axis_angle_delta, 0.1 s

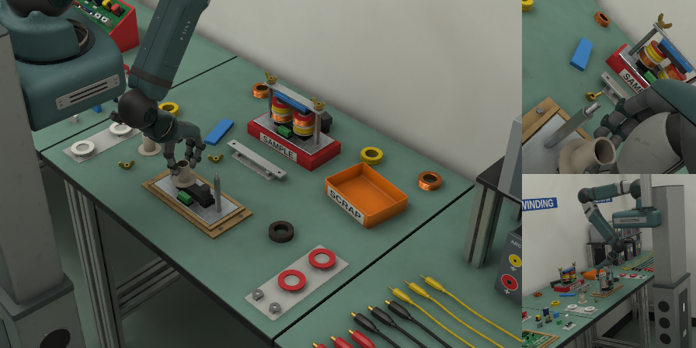R 325 51 80, 0 0 -100, 99 13 0, 25, tips 14 25 125, 24 65 125, 6 64 125. Base. Camera -419 -1095 1136, 50 60 -62, 76 -65 -1

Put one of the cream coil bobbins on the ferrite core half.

position: 0.0 0.0 2.5; gripper: 3.5; thumb: 0.1 -0.5 0.0; index: 0.0 0.7 0.0; middle: 0.0 0.9 0.0
base: 0.0 0.0 0.0
